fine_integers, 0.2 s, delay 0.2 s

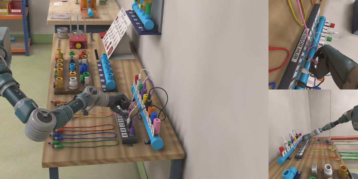R 652 -128 64, 76 -40 -51, 47 88 0, 2, tips 18 34 107, 18 57 109, 7 46 62, -10 44 55, -22 42 50. Base. Camera 369 -1564 915, 18 88 -44, 98 -18 5
65230,-12761,6366,5131,20517,-2895,227,1802,3421,10697,1818,5716,10924,659,4580,6192,-996,4387,5544,-2208,4176,5045,0,0,0

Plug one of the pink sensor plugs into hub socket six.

64967,-12668,5528,5130,20519,-2892,3,1981,4940,9838,2215,4115,9884,661,4532,6138,-1004,4398,5533,-2222,4233,4997,0,-3,-1
